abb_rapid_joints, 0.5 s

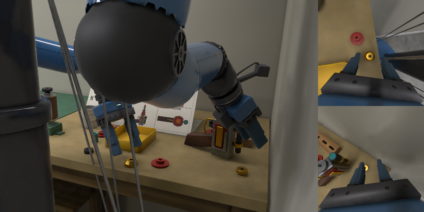R joints -26 -34 123 -30 -64 -126, 339 -197 116, 58 -20 -79, -34 -94 -1, 36. L joints -35 -41 118 24 -59 124, 170 61 50, 7 -47 -88, -99 -16 0, 62. Torso joints 841. Base. Camera -232 -508 356, 64 72 -27, 75 -66 2
T_ROB_R: MoveAbsJ [-26.5,-34.1,123.1,-29.6,-63.6,-126.5], vmax, fine, tool0;
T_ROB_R: g_MoveTo 36.1;
T_ROB_L: MoveAbsJ [-34.6,-41.1,117.6,23.6,-58.6,124.5], vmax, fine, tool0;
T_ROB_L: g_MoveTo 61.8;
Set_torso [841.1];
Set_base [0.0,0.0,0.0];

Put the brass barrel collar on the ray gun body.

T_ROB_R: MoveAbsJ [-26.7,-33.8,123.0,-29.9,-64.4,-126.3], vmax, fine, tool0;
T_ROB_L: MoveAbsJ [-36.5,-39.7,114.8,23.2,-56.4,126.3], vmax, fine, tool0;
Set_base [0.1,0.0,0.0];
